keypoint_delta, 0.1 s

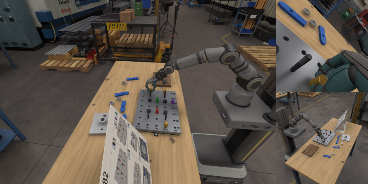R 86 587 780, 0 100 0, -95 0 30, 14, tips 13 25 104, 18 52 105, 3 52 105. Base. Camera 633, -1 61 79, 100 1 0

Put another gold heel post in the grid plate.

R500500500505501499496501502t500498500i500501500m500503500 B500500500
